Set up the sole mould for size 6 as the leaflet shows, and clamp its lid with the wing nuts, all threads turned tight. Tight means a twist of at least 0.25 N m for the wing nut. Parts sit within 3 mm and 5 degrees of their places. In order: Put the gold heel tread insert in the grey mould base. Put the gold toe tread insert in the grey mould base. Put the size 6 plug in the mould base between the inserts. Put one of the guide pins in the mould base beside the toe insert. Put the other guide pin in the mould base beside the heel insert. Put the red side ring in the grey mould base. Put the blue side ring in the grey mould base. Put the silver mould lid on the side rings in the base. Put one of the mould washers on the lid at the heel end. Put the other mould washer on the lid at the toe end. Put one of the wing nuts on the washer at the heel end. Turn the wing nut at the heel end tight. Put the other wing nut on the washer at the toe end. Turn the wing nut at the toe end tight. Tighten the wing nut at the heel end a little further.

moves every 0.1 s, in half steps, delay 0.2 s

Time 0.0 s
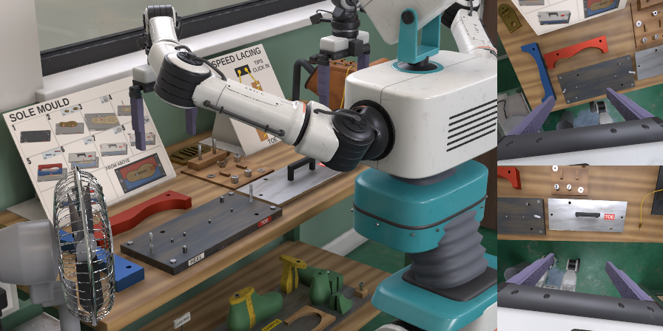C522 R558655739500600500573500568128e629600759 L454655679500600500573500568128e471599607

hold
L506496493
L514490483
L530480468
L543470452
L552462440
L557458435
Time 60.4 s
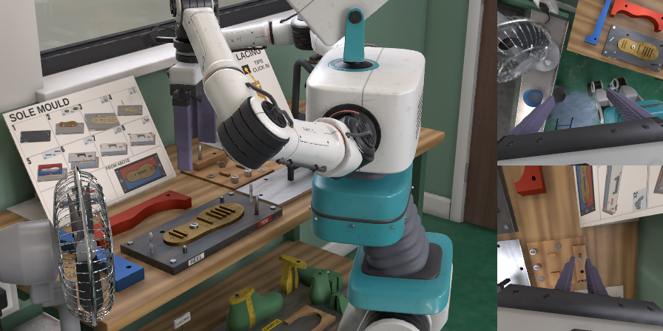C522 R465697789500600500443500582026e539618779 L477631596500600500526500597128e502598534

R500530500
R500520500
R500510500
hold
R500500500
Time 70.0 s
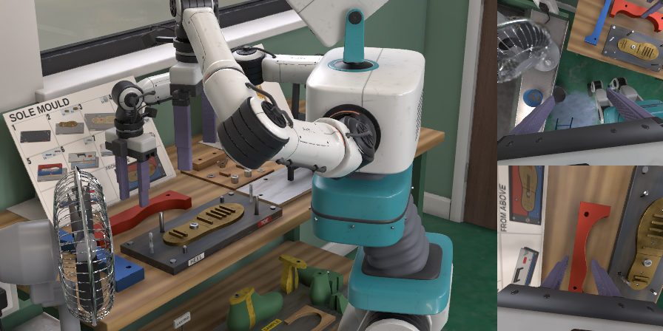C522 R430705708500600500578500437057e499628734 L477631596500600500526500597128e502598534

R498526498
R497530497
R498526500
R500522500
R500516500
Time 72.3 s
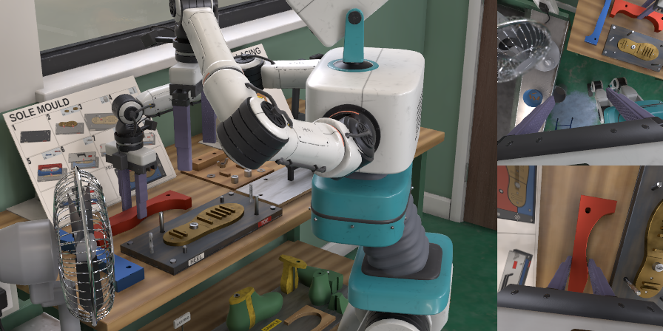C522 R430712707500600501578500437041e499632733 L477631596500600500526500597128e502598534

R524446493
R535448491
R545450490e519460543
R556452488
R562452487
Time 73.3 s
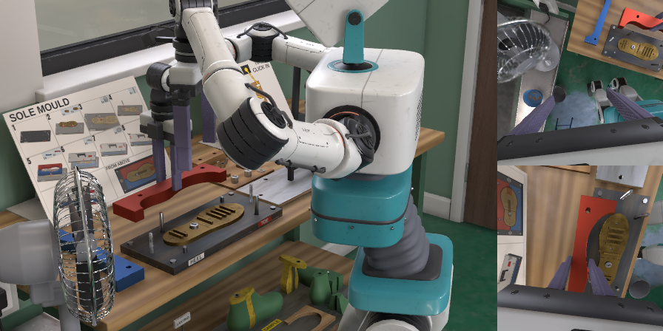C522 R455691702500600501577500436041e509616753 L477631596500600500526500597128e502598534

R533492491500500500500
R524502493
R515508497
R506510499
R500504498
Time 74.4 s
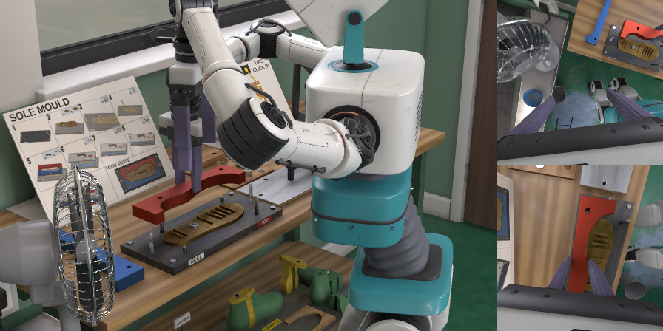C522 R464693700500600501577500436041e512617756 L477631596500600500526500597128e502598534

R502510498
R502508498
R500504498
R500512500
R500524500
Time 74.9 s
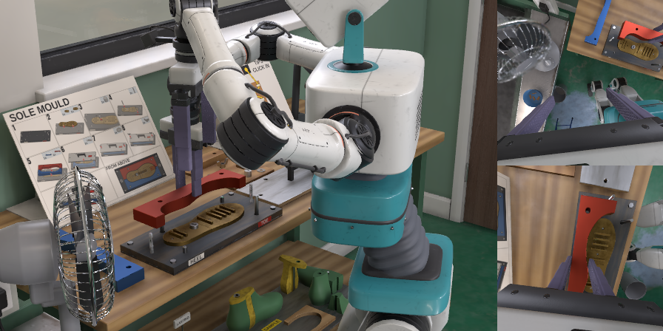C522 R464696700500600500577500436041e512618757 L477631596500600500526500597128e502598534

R500528500
R500524500
R500512500
R500506498
R500506498
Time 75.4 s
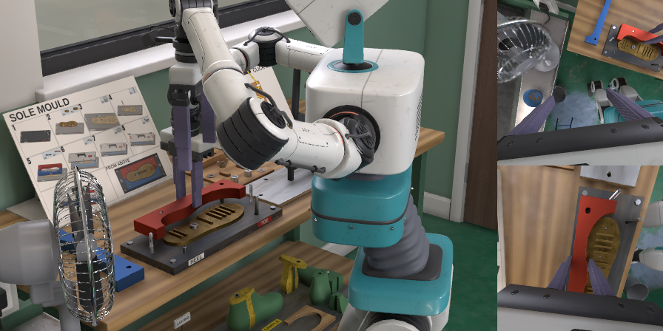C522 R464704700500600500577500436041e511622756 L477631596500600500526500597128e502598534

R500510500
R500508500
R500504500
R500500498
R500498500
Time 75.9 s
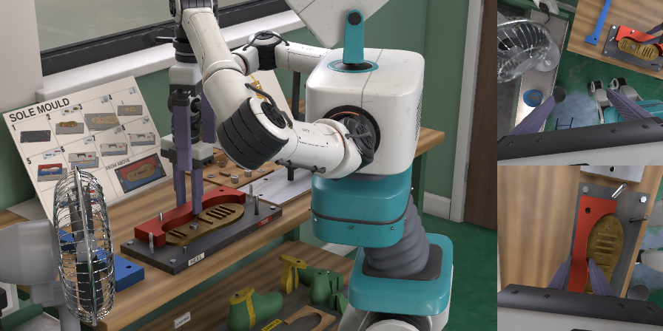C522 R464707700500600500577500436041e511624756 L477631596500600500526500597128e502598534

hold
hold
R502496498
R502500498500500500510
hold
hold
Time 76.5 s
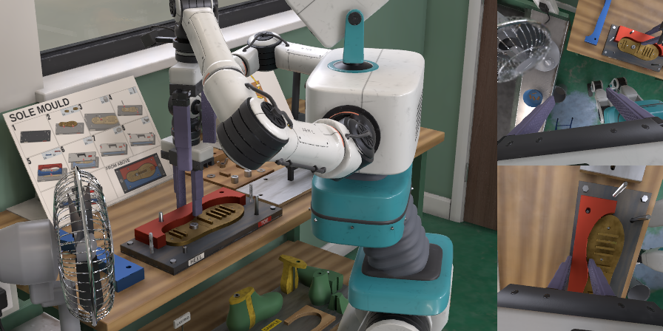C522 R464708700500600500577500436041e511624756 L477631596500600500526500597128e502598534

hold
hold
hold
R500500502
R500492502
R500482502
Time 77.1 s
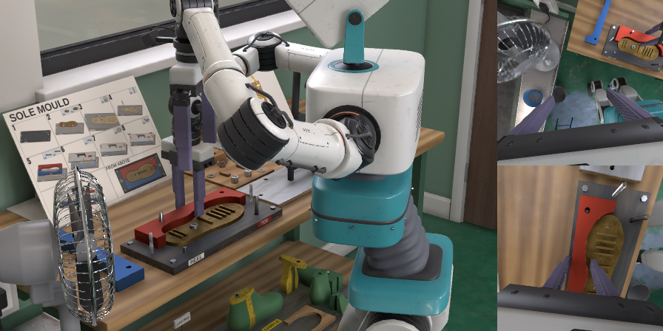C522 R464708700500600500577500436051e511624756 L477631596500600500526500597128e502598534

R503472503
R510464508e510474510
R524454520
R538446533
R550440542
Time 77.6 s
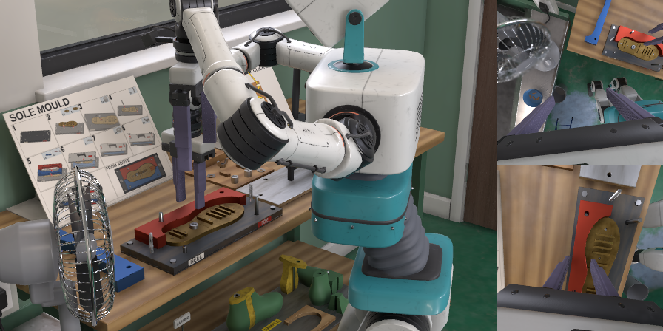C522 R465700701500600500577500436051e514619759 L477631596500600500526500597128e502598534

R557438547
R561440550
R563440551
R563440551
R562442553
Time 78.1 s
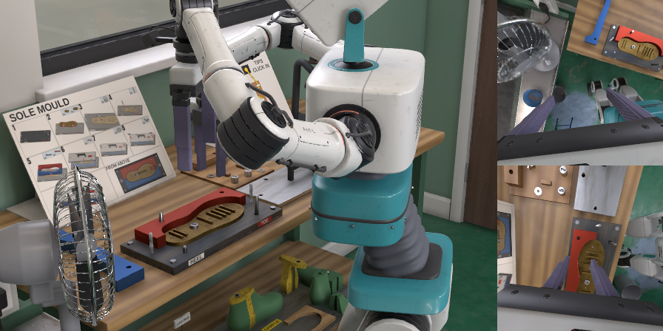C522 R480684714499600500577501436051e530612773 L477631596500600500526500597128e502598534

R564444553
R564444553
R564442553e578492525
R564442553e579496522
R564444553500500498500e576508519
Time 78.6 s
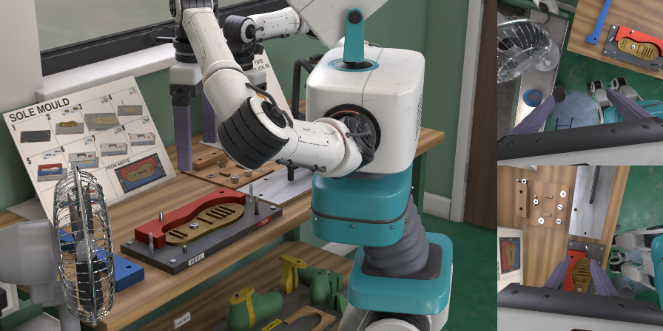C522 R498668728499600500577501436051e552610783 L477631596500600500526500597128e502598534

R562446553e569510513
R555450547
R545458539
R532470530
R522480519
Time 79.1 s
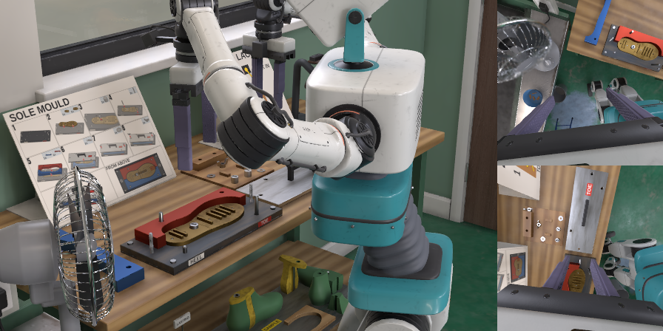C522 R514653742499600500577501436051e571613786 L477631596500600500526500597128e502598534

R510490510
hold
R500500500
hold
L500502502500500500484
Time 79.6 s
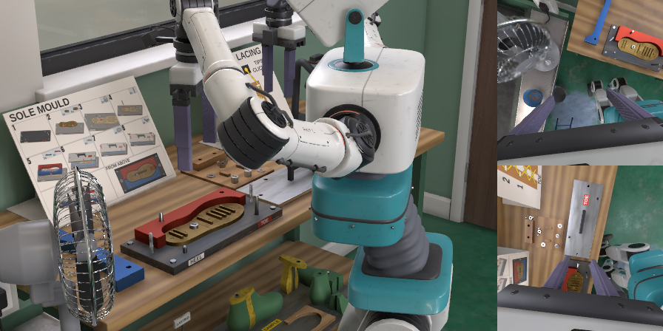C522 R518649746500600500577500436051e573613787 L477631596500600500526500597128e502598534

L492510508500494500500
L482520517500488500460
L472530527500480500460
L466536532500474500460
L466536533500472500460
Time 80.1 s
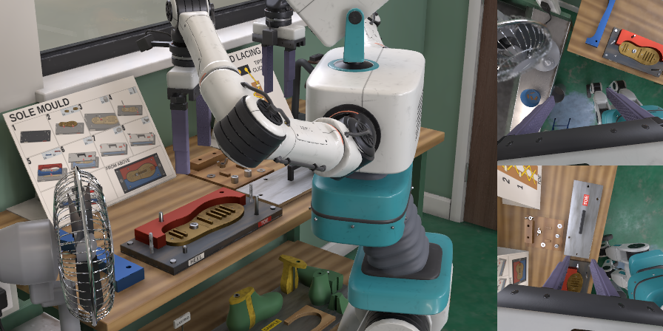C522 R518649746500600500577500436051e573613787 L472636600500600500514500599101e499597536

L466538533502468500461
L464542535502462502500
L459544538500454502500e477488528
L453550545500444500500e471486537
L450556550502438500500e466492542
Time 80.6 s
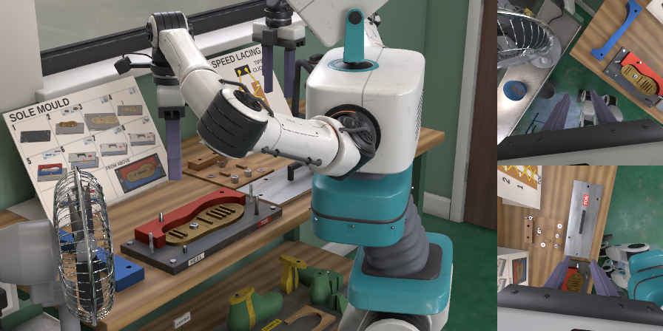C522 R518649746500600500577500436051e573613787 L462648611500600499476501597051e493595543

L448556550502434502500e466494544
L448554548502432502500e467494546
L453552547502434502500e469496546
L453552545502434502500e469500548
L453552545502432500500e470502551
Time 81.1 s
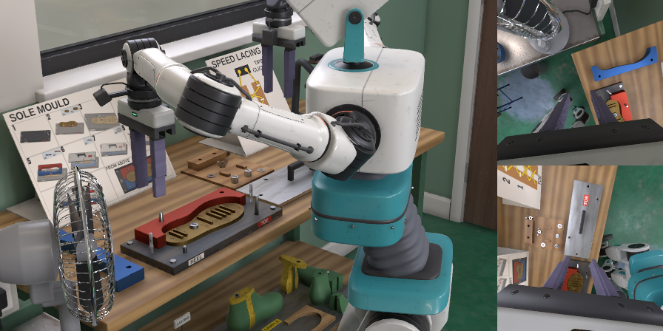C522 R518649746500600500577500436051e573613787 L449662623500600500427501569051e483593556

L453550545502432500500
L453550545502432502500
L453552545502434502500
L451552547502434502500
L450554548502432502500
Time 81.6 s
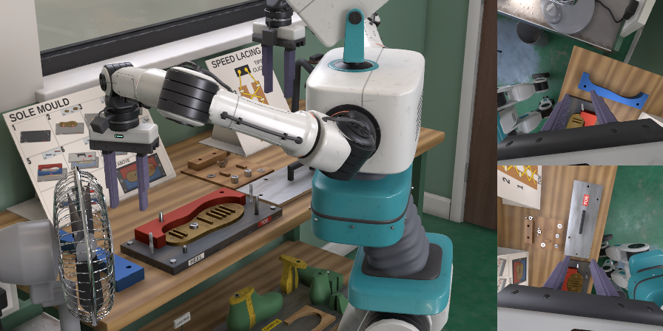C522 R518649746500600500577500436051e573613787 L436676635500600500401500510051e474596572

L448556550502432500500
L445558553502434500500
L443562555500438502500
L445562555500442502500
L450556550502452502500
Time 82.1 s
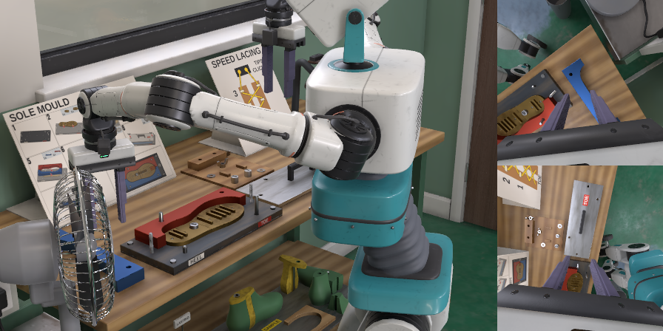C522 R518649746500600500577500436051e573613787 L421693649501600500414500449051e467606593

L456546542502464502500
L467532530502476502500
L479522522502486502500
L489510512
hold
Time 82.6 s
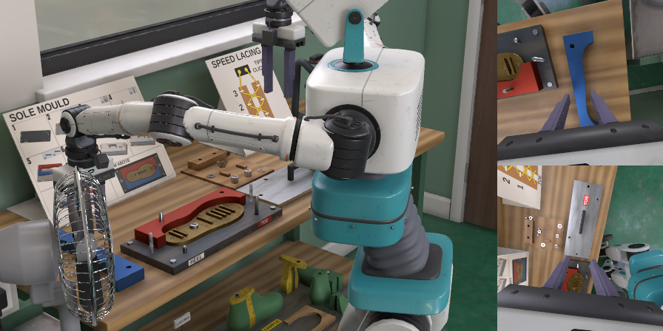C522 R518649746500600500577500436051e573613787 L411705660500600500434500424051e466620611

hold
hold
hold
L500516498
L500530498
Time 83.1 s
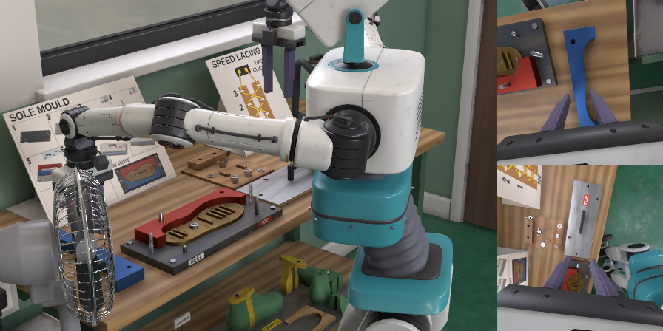C522 R518649746500600500577500436051e573613787 L411704660500600500434500425051e466620612

L498536500
L498532500
L500526500
L500520500
L500510500
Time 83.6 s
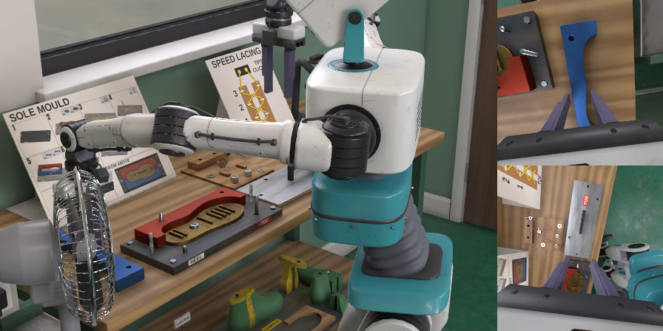C522 R518649746500600500577500436051e573613787 L411713659500600500434500425051e466626613

hold
hold
hold
L500500500500498500460
L500500500500498500460
L500500500500500500460
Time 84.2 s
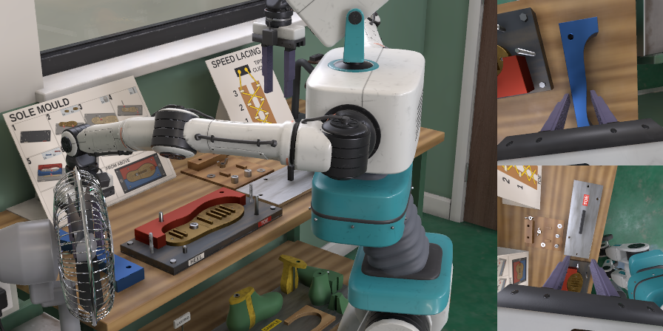C522 R518649746500600500577500436051e573613787 L411714659500600500435500424051e466626613

hold
L500500500500500500460
L500500500500500500490
L500500500500500500490
L500500500500500500490
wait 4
L500490500
L500478500500502500500
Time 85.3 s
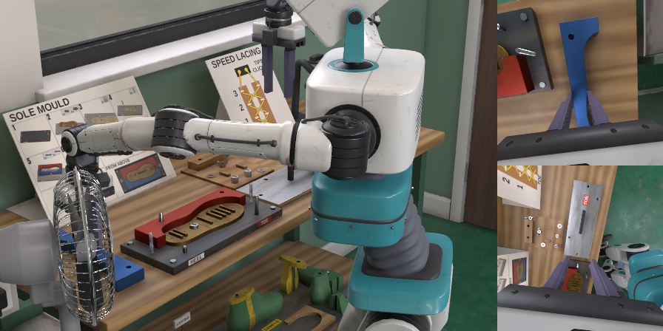C522 R518649746500600500577500436051e573613787 L411714660500600500435500424035e466626613

L502460500500506500500
L506444501500512500500e499462496
L513436505498516500500e504454493
L521438507498520502500e503450486
L531444509500524500500
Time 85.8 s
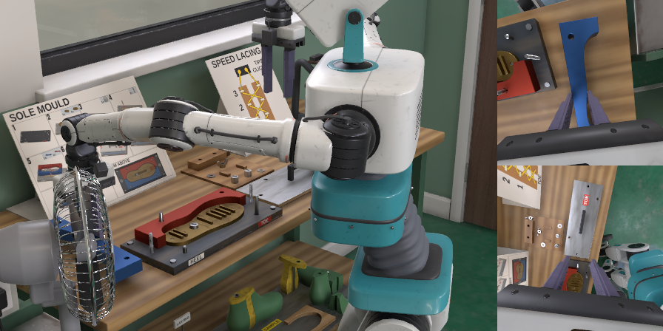C522 R518649746500600500577500436051e573613787 L412705660500600500428500430035e466619611

L539450511500524500500
L546456512498528500500
L552462516498532500500
L556468516500534498500
L560472517500534498500
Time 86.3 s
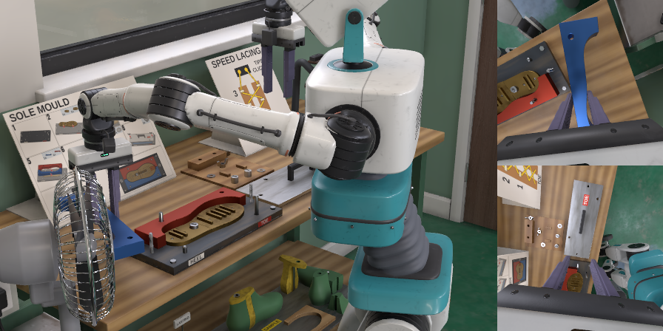C522 R518649746500600500577500436051e573613787 L423693663499600500412499452035e467607605

L560478515498534500500
L560482517498536500500
L557484519500536500500
L557486519500536500500
L560488517500536500500e507480504
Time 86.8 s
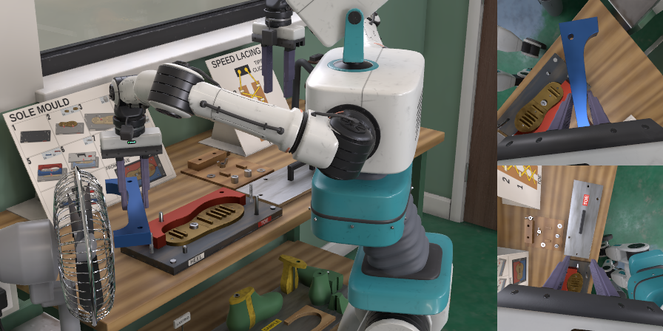C522 R518649746500600500577500436051e573613787 L440689668500600500401500486035e469601601

L560492515498536500500
L560492517498534500500
L561492520500534500500
L562492518500536500500
L566494519498536500500
